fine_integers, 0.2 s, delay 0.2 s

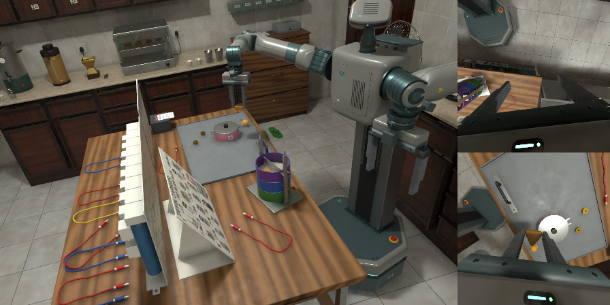R 472 -394 208, 0 0 -100, 66 -75 1, 47. L 506 500 306, 0 0 -100, 0 100 0, 128. Base. Camera 1219 963 915, -37 -76 -53, -86 49 -11
47237,-39402,20849,29315,11143,19,4678,50614,50048,30571,10,-31395,-6,12800,0,0,0

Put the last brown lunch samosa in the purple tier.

47538,-27419,21116,30293,8408,-9,4478,50618,50083,30567,10,-31409,9,12800,7,-20,3
